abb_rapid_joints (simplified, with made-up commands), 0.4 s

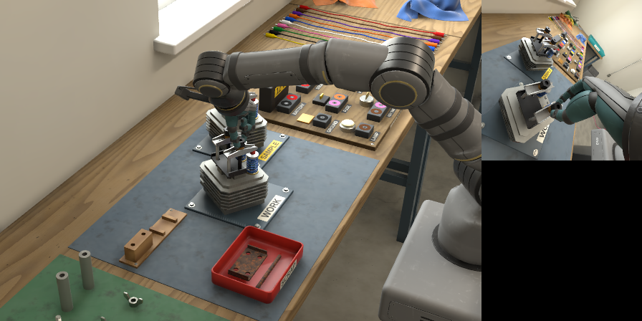R joints -38 38 -34 75 -15 83 109, 520 25 157, 1 1 -100, -14 -99 -1, 5, tips 12 27 105, 14 51 106, 5 38 52. Torso joints 497. Base. Camera 9 1082 887, 36 -75 -55, -90 -44 2
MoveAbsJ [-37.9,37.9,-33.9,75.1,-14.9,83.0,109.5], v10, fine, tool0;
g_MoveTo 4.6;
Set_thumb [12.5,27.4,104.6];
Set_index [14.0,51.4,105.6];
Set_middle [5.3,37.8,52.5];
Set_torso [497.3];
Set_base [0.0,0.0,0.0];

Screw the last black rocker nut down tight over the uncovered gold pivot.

MoveAbsJ [-31.6,48.6,-34.8,58.0,-5.1,100.6,122.8], v200, fine, tool0;
g_MoveTo 0.0;
Set_thumb [16.2,44.7,98.5];
Set_index [15.9,34.3,99.4];
Set_middle [5.3,37.8,52.4];
Set_base [0.0,-0.1,0.0];
